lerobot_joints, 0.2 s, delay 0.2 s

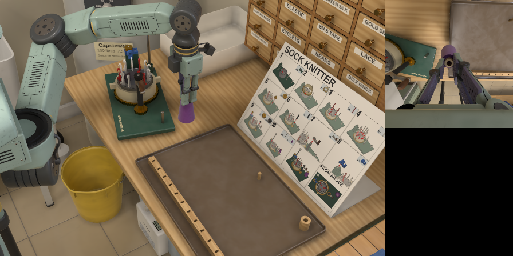R joints -68 107 72 103 69 102 -44, 674 101 186, 1 0 -100, 6 -100 0, 17. Torso joints 608. Base. Camera 195 -811 1016, 35 64 -68, 88 -47 2
{"j1.pos": -67.7, "j2.pos": 106.5, "j3.pos": 72.0, "j4.pos": 103.3, "j5.pos": 69.4, "j6.pos": 102.5, "j7.pos": -44.0, "grip.pos": 15, "t1.pos": 607.7, "forward.pos": 0.0, "left.pos": 0.0, "turn_left.pos": 0.0}

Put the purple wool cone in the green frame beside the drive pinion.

{"j1.pos": -78.8, "j2.pos": 106.5, "j3.pos": 72.8, "j4.pos": 104.3, "j5.pos": 69.3, "j6.pos": 101.7, "j7.pos": -29.5, "grip.pos": 0, "t1.pos": 607.3, "forward.pos": 0.1, "left.pos": -0.1, "turn_left.pos": 0.0}
